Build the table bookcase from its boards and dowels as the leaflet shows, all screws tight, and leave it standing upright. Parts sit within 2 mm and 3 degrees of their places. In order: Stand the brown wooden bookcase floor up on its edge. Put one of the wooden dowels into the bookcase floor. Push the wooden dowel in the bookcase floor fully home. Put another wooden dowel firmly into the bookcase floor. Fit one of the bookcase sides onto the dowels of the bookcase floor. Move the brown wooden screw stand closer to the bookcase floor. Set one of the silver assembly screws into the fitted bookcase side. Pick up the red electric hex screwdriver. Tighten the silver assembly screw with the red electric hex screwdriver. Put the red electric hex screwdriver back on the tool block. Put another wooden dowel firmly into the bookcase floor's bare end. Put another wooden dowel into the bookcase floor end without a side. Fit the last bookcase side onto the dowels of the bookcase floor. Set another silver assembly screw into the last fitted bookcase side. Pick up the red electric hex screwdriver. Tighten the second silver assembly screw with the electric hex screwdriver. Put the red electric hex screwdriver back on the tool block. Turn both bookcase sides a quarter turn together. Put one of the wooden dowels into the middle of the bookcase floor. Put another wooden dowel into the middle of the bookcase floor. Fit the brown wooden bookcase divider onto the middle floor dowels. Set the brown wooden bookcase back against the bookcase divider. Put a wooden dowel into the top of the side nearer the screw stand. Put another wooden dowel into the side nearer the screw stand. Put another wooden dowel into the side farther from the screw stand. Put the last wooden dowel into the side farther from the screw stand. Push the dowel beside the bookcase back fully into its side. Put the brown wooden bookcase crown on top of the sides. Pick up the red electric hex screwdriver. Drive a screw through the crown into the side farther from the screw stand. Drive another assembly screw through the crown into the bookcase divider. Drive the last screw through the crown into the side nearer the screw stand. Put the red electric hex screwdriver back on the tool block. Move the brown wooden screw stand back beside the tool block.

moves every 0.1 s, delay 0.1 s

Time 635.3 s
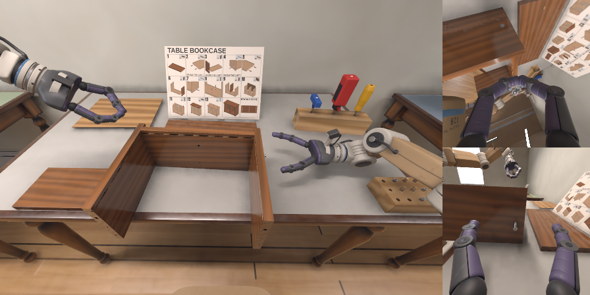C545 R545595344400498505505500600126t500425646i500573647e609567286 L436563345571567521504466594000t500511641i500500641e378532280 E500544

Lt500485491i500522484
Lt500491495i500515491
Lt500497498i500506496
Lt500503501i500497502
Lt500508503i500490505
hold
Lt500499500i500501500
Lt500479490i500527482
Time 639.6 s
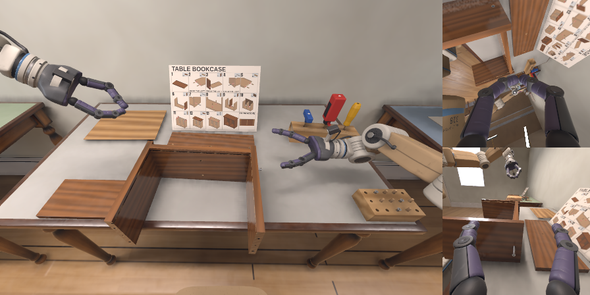C545 R545593346400498505505499600126t500425646i500573647e608565289 L436562348571567521504466594002t500514645i500495645e380530282 E500544

R499478498e496479502 L501478498t500493497i500510495e503478502
R499480498e496480501 L500480498t500492497i500511494e503480502
R500478498e497479501 L500479498e504479502
R500480497e496479502 L501480498t500500501i500500501e503480502
R500478497e496478502 L501479498t500503501i500497502e503478502
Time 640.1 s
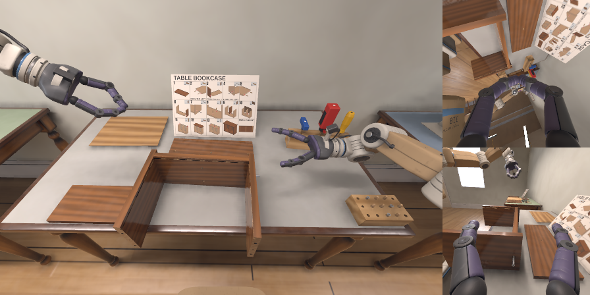C545 R545593347400498505505499600126t500425646i500573647e607565289 L436561349571567521504466594000t500511644i500498643e381530282 E500544

R500478498e496478501 L500479499e503478502
R500476498e497478501 L500477499t500499499i500501499e504477502
R499477497e497479501 L501477498t500494498i500508496e504478502
R499477497e497479501 L501478498t500491497i500511494e503479502
R500479498e496479502 L501479498i500510495e503479502
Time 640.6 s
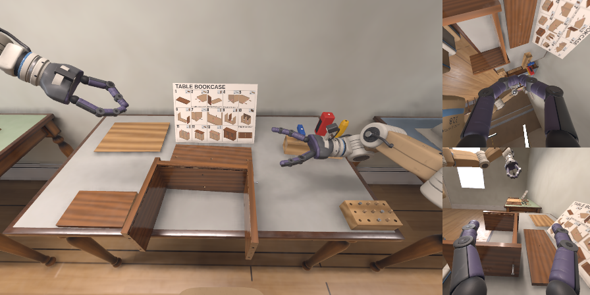C545 R545593348400498505505499600126t500425646i500573647e607565290 L436561349571567522504466594000t500511644i500498644e381530283 E500544

R500479498e496479502 L501479498t500497499i500505498e503479502
R500478498e496479502 L501479498t500502501i500498501e503479502
R499479497e497480501 L501480498e503480503
R499478497e497479501 L500478498e503479503
R500476498e497477502 L500477498t500498499i500503499e503477502
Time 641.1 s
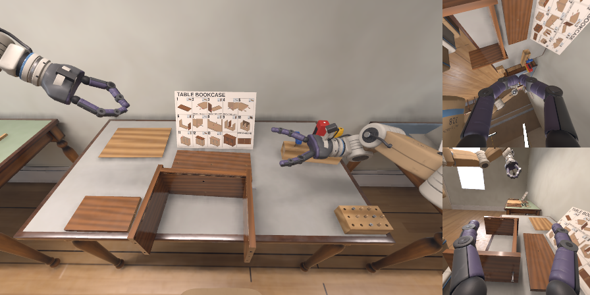C545 R545594348400498505505499600126t500425646i500573647e606565290 L436562350571567522504466594000t500512645i500496645e381530283 E500544

R500476498e497477502 L501477498t500494497i500509495e503477502
R500477497e497478502 L501478498t500492496i500511494e503478503
R500478497e497479502 L501478498t500496498i500506497e503478503
R500478498e496480502 L501479498t500502501i500498501e503479502
R499478498e497480502 L501479498e503480503
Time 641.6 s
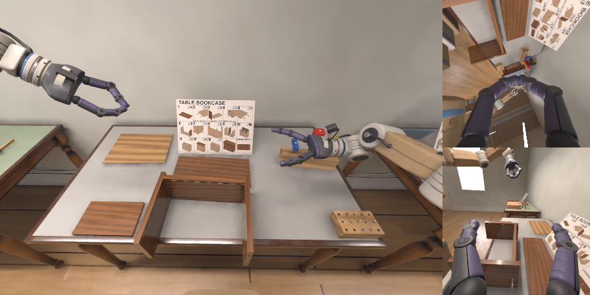C545 R546593349400498505505499600126t500425646i500573647e606564290 L436562350571567522504466594000t500511644i500498644e381529283 E500544

R499478497e497480502 L501479497e503480503
R500479497e497480502 L501479497t500498499i500502499e503479503
R500479497e497480502 L500480498t500494497i500508496e503479503
R500479497e497480502 L500480498t500492497i500511495e503480503
R499479498e497480502 L501480498t500494498i500508496e503480503
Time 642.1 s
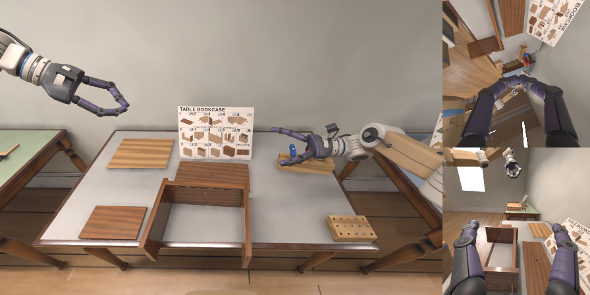C545 R545593349400498505505499600126t500425646i500573647e606565290 L435562350571567521504466594000t500511644i500498644e381529283 E500544

R499480498e496480502 L501481498t500501501i500498501e503480503
R500482497e495480502 L501483498t500502501e502481502
R500487497e494484503 L501487497e501485502
R499489497e495489503 L501490497i500501500
R499493497e497495502 L500494498t500495498i500507497
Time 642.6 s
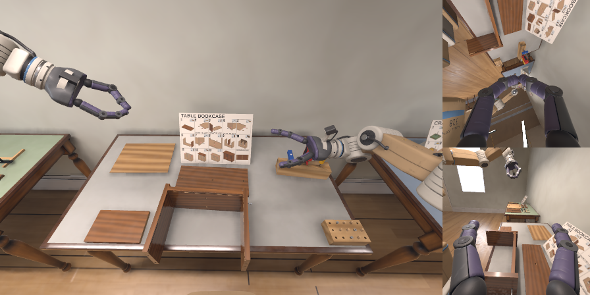C545 R545596349400498505505499600126t500425646i500573647e605565290 L436564350571567521504466594000t500513645i500497645e381531283 E500544

R500496498e498499501 Lt500492496i500511494
Lt500491497i500511495
Lt500499500i500501500
L501498497t500501501i500498501
Lt500501500
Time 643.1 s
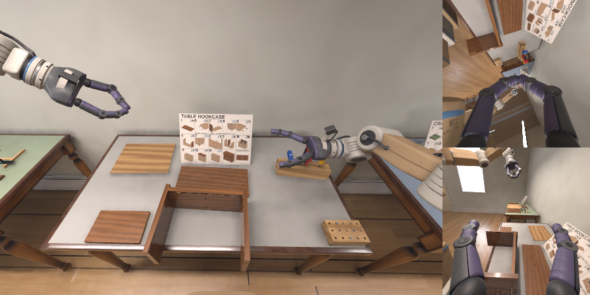C545 R545595349400498505505499600126t500425646i500573647e606565290 L436564350571567521504466594000t500512645i500497645e381531283 E500544

Li500500501 B500497502
Lt500496498i500506497 B502490509
Lt500492497i500512494 B504480518
Lt500491497i500512494 B507469528
Lt500499500i500502499 B509459537
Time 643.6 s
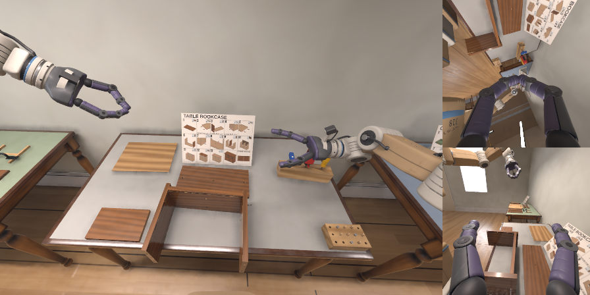C545 R546595349400499505505499600126t500425646i500573647e608565291 L436564350572567521504466594000t500510644i500498644e383531284 E500544

Lt500501500i500499500 B511452544
Lt500501500 B513444551
B514440554
Lt500498499i500503499 B516436557
Lt500493498i500509496 B516433559
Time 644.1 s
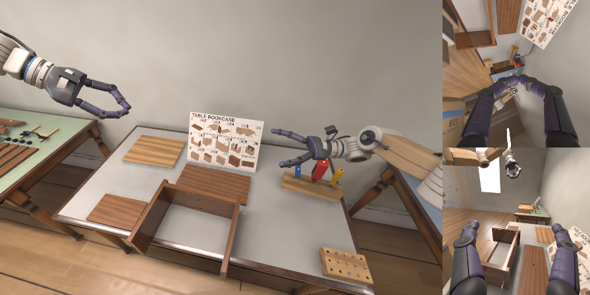C545 R546595349400498505505499600126t500425646i500573647e606565291 L436564351571567522504466594000t500512645i500497645e381531284 E500544

Lt500491496i500512494 B516435558
Lt500495498i500508497 B515438556
Lt500501500i500500501 B514441553
B512449546
B510457539
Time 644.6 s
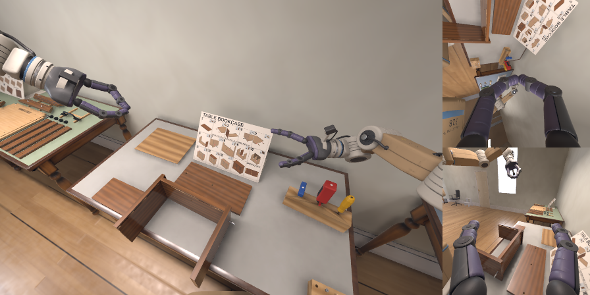C545 R545595349400498505505499600126t500425646i500573647e605565290 L435563350571567522504466594000t500512645i500497645e380531283 E500544

B507466531
Lt500495499i500506497 B505475522
Lt500491496i500512493 B503486512
hold
Lt500498499i500503498
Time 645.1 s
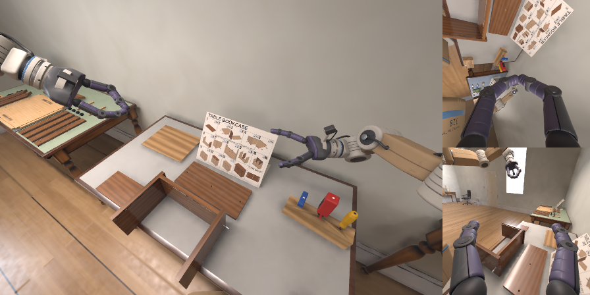C545 R545595349400498505505499600126t500425646i500573647e605565290 L435563350571567522504466594000t500510644i500499644e379531283 E500544

Lt500501500i500499500
hold
hold
Lt500498500i500504499
Lt500493498i500509496
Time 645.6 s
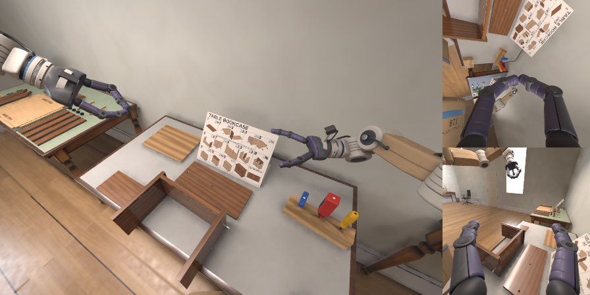C545 R545595349400498505505499600126t500425646i500573647e606565290 L436564350571567521504466594000t500512645i500497645e381531283 E500544

Lt500491497i500512494
Lt500495498i500508496
Lt500501500i500501500
R501499497502500499500t500512500i500488500 Li500499500
R504501496505499497500
R508503495509498493500t500511499i500489499 Li500501500
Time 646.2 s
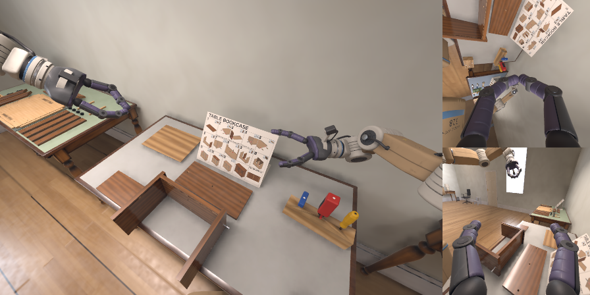C545 R546596348400500504504496600113t500435647i500564647e606565290 L436564350571567521504466594000t500512645i500497645e381531283 E500544

R512504495512498491500t500507499i500490499 Lt500496498i500507497
R514505494514498489500t500506500i500489500 Lt500492497i500512494
R514506494515497489500t500506500i500488500 Lt500491497i500512494
R513506494515496489500t500506500i500488500 Lt500498500i500502499
R513506494515495489500t500507500i500489500 Lt500501500i500499500
